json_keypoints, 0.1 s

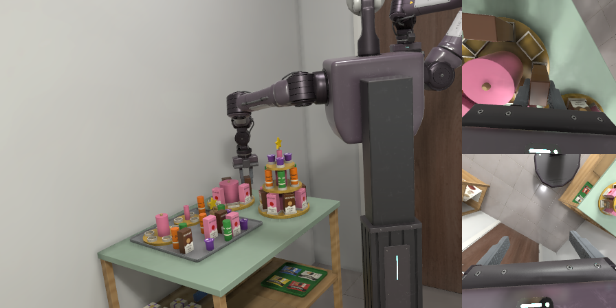R 375 -237 522, 0 0 -100, 0 100 0, 110. L 545 432 92, 0 0 -100, 12 -99 0, 29. Base. Camera -1534 467 730, 97 1 -23, -1 -99 -10
{"right": {"points": [375.2, -236.6, 641.7, 375.0, -301.7, 521.8, 375.1, -171.7, 521.7]}, "left": {"points": [545.1, 431.7, 212.0, 548.2, 407.5, 92.0, 542.1, 456.2, 92.0]}, "base": [0.0, 0.0, 0.000]}

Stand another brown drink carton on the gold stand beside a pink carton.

{"right": {"points": [375.2, -236.7, 641.7, 374.8, -301.9, 521.8, 375.0, -171.9, 521.6]}, "left": {"points": [544.7, 430.8, 207.7, 547.5, 409.0, 87.7, 542.0, 452.9, 87.7]}}
